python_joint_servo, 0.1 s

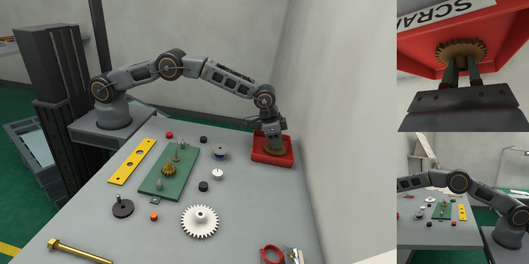R joints 2 60 48 0 48 0, 758 -29 35, 42 -2 -91, 5 100 0, 23. Torso joints 479. Base. Camera 621 -750 482, -19 83 -53, 97 25 5
arm.servo_j([0.041, 1.039, 0.834, -0.002, 0.836, 0.006])
arm.gripper.move(0.023)
torso.move(0.479)
base.move(0.000, 0.000, 0.000)

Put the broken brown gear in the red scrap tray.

arm.servo_j([0.039, 1.043, 0.825, -0.011, 0.847, 0.010])
arm.gripper.move(0.034)
